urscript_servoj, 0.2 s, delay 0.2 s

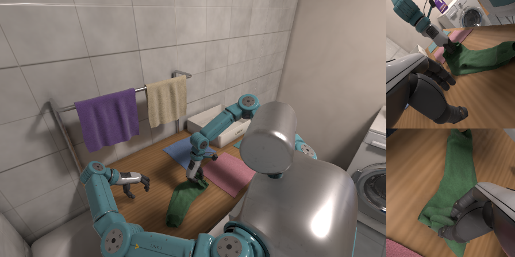R joints 128 21 -122 105 109 -52 -3, 465 -78 50, -11 -42 -90, 22 87 -44, 4, tips 14 32 126, 21 50 125, 4 51 126. L joints 87 28 -52 53 109 -101 -82, 588 183 97, -6 -19 -98, 31 93 -20, 46, tips 15 -16 124, 21 -77 125, 4 -77 125. Torso joints 185. Base. Camera 30 456 762, 57 -64 -51, -75 -66 -1
servoj([2.2402, 0.3613, -2.1296, 1.8292, 1.8973, -0.9154, -0.0456]) # right
rq_move(245) # right
set_thumb([0.014, 0.032, 0.126]) # right
set_index([0.021, 0.050, 0.125]) # right
set_middle([0.004, 0.051, 0.126]) # right
servoj([1.5211, 0.4914, -0.9039, 0.9192, 1.9022, -1.7577, -1.4253]) # left
rq_move(133) # left
set_thumb([0.015, -0.016, 0.124]) # left
set_index([0.021, -0.077, 0.125]) # left
set_middle([0.004, -0.077, 0.125]) # left
set_torso([0.185])
set_base([0.000, 0.000, 0.0000])

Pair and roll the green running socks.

servoj([2.2351, 0.2966, -2.1272, 1.7745, 1.9224, -0.9831, -0.0556]) # right
rq_move(255) # right
set_thumb([0.015, 0.046, 0.122]) # right
set_index([0.020, 0.043, 0.123]) # right
set_middle([0.004, 0.048, 0.124]) # right
servoj([1.5209, 0.4918, -0.9038, 0.9201, 1.9022, -1.7574, -1.4251]) # left
rq_move(131) # left
set_thumb([0.015, -0.016, 0.125]) # left
set_index([0.021, -0.078, 0.125]) # left
